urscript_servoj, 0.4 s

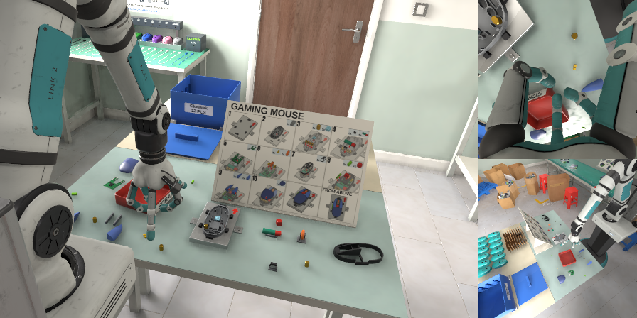R joints 2 20 130 0 30 -92, 451 -12 66, 0 -1 -100, -1 100 -1, 22, tips 0 -19 133, 113 -37 129, 11 16 132, -11 15 132, -109 -35 133. Torso joints 686. Base. Camera -242 -345 659, 85 16 -50, 22 -97 7
servoj([0.0297, 0.3489, 2.2774, -0.0087, 0.5179, -1.5990])
rq_move(220)
set_thumb([0.000, -0.019, 0.133])
set_index([0.113, -0.037, 0.129])
set_middle([0.011, 0.016, 0.132])
set_ring([-0.011, 0.015, 0.132])
set_little([-0.109, -0.035, 0.133])
set_torso([0.686])
set_base([0.000, 0.000, 0.0000])

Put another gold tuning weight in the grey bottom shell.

servoj([-0.1848, 0.3380, 2.2984, 0.0054, 0.5008, -0.7975])
rq_move(219)
set_little([-0.113, -0.037, 0.128])
set_base([0.000, 0.000, 0.0002])
